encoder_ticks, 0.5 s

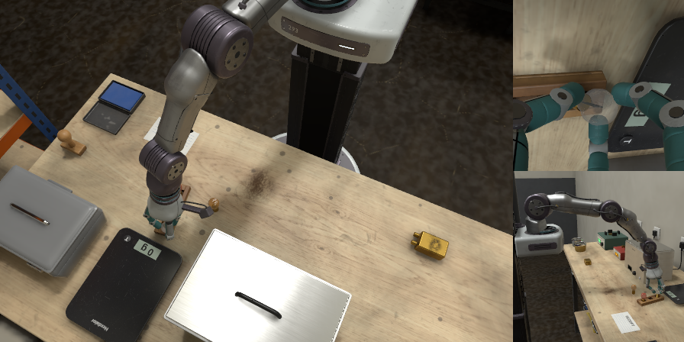R joints 14 88 53 23 1, 569 -131 40, 26 -7 -96, 93 -26 27, 23, tips 0 -18 123, 15 9 123, -16 9 123. Torso joints 884. Camera 731 205 875, -40 -23 -89, -45 89 -3
2213,3048,2654,2312,2061,23,0,-18,123,15,9,123,-16,9,123,884

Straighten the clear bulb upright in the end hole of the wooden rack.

2210,3003,2727,2265,2088,7,0,-15,122,12,7,122,-12,7,122,884
